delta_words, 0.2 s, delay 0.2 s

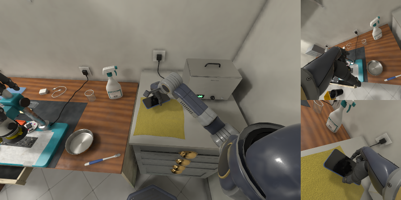R 35 540 484, 6 100 5, -43 -2 90, 49, tips 14 -2 124, 15 80 125, 6 45 63, -10 43 56, -22 42 51. L -405 275 235, 0 100 0, 34 0 -94, 72, tips 15 12 123, 15 -105 124, 6 -44 75, -10 -40 66, -21 -39 60. Base. Head -20 49. Camera 1495, 0 76 65, 100 0 0

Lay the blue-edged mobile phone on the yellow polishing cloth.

R left 43 away 5 ccw 4 close 15t502533499i503473494m500500500r500500500l500500500 L right 0 tipaway 0 open 1t500500500i500500500m500500501r500500500l501501500 B498506457
